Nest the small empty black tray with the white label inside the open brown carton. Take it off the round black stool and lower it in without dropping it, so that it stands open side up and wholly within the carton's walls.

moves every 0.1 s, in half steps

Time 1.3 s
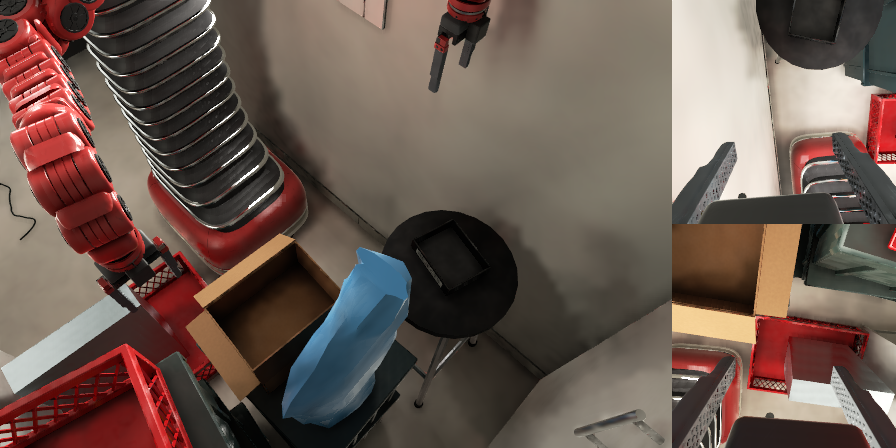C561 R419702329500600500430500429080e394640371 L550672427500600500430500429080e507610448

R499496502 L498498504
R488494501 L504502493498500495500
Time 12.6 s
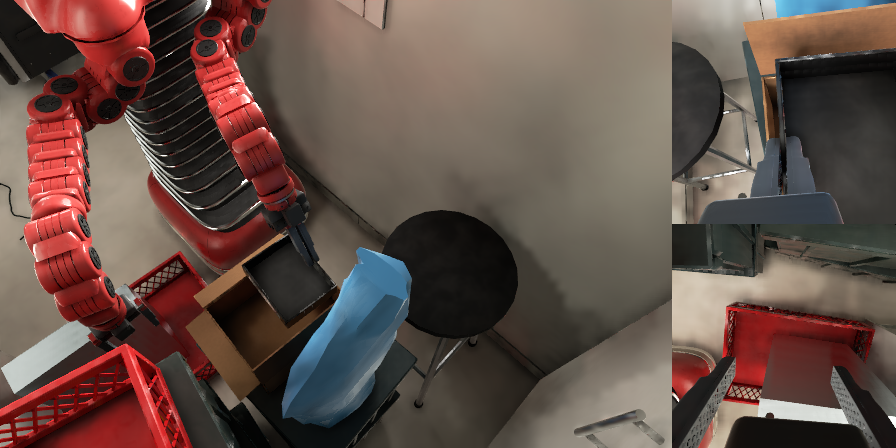C561 R394755324499600501429501429080e374687369 L484726353538581455424500436004e444693426

L447518445497490496500
L472510466
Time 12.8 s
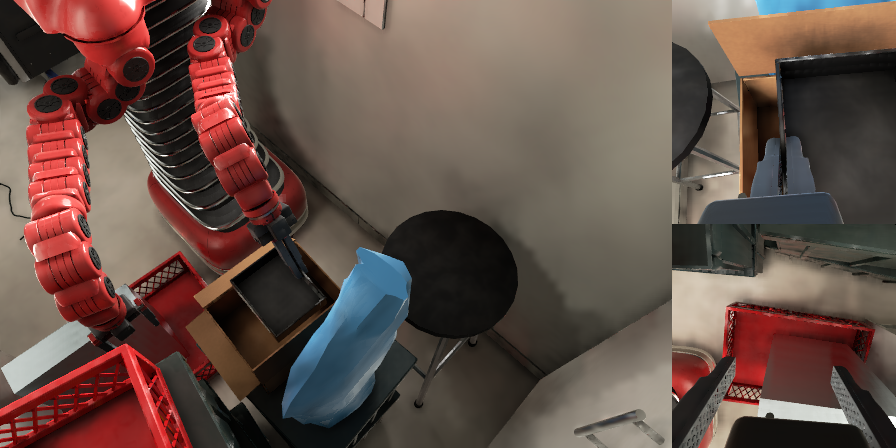C561 R394755324499600501429500430080e374687369 L480728348540580456425501433004e438692422

hold
L499494497
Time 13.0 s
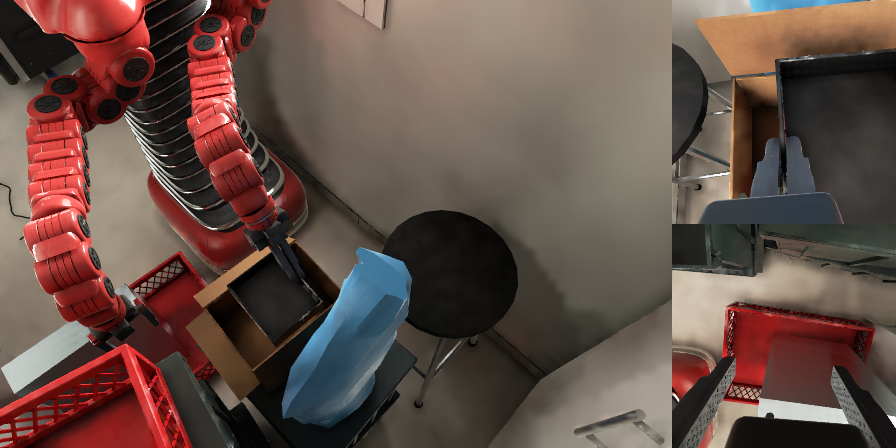C561 R394755324499600501429501430080e374687369 L479729347540580456425501433004e436691421

hold
L499496502497500501500
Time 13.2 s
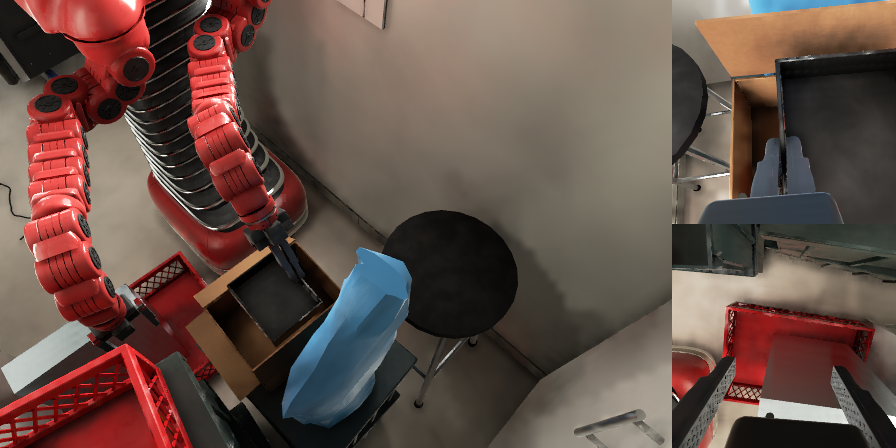C561 R394755324499600501429501430080e374687369 L479729347540580456425501434004e437691421

L499496502
hold
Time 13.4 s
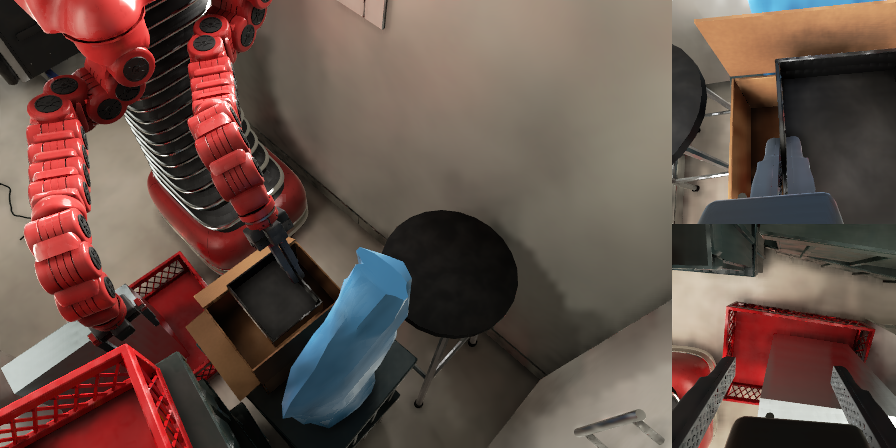C561 R394755324499600501429501430080e374687369 L479729347540580455425500434004e437692421

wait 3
L501494503
hold
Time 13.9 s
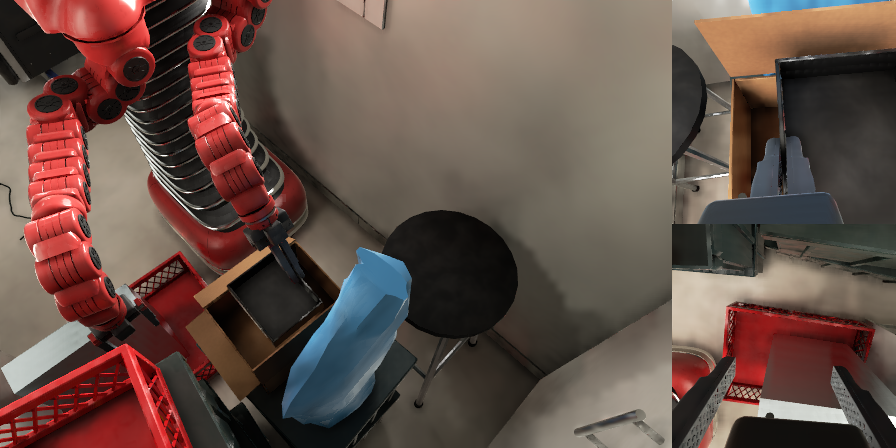C561 R394755324499600501429501430080e374687369 L479729346540580455425500434004e437691421

hold
L501496503
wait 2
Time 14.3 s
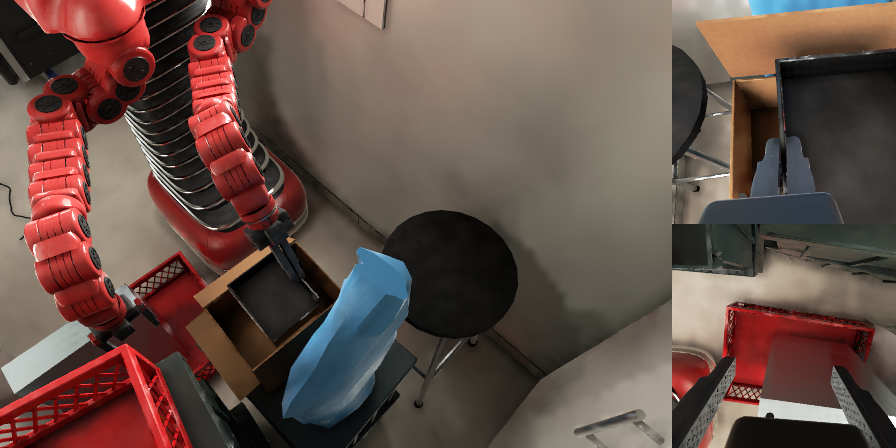C561 R394755324499600501429501430080e374687369 L479728346540580455425500434004e437691421

L502516501
L504536500
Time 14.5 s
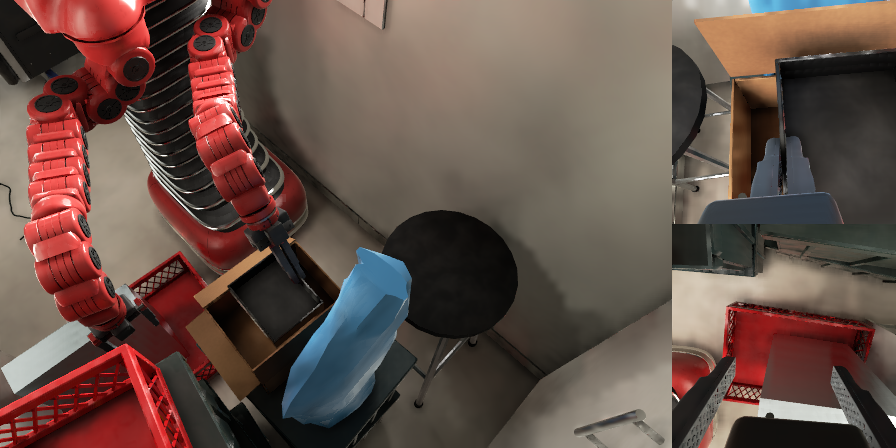C561 R394755324499600501429501430080e374687369 L479729346540580455425500434004e437692421

L505562498498502499500
L506576496
